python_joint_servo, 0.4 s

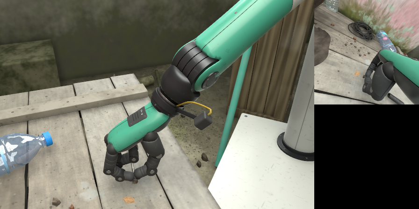R joints 41 6 48 -26 -21 38, 442 -329 27, 0 1 -100, 55 -84 -1, 0, tips 24 48 133, 28 66 135, 9 56 79. Camera 847 -80 504, -76 -37 -53, -43 90 0
arm.servo_j([0.713, 0.112, 0.844, -0.457, -0.368, 0.659])
arm.gripper.move(0.000)
arm.move_thumb(0.024, 0.048, 0.133)
arm.move_index(0.028, 0.066, 0.135)
arm.move_middle(0.009, 0.056, 0.079)

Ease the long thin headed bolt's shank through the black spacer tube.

arm.servo_j([0.679, 0.117, 0.858, -0.561, -0.425, 0.894])
arm.move_thumb(0.025, 0.052, 0.131)
arm.move_index(0.029, 0.061, 0.132)
arm.move_middle(0.009, 0.056, 0.080)
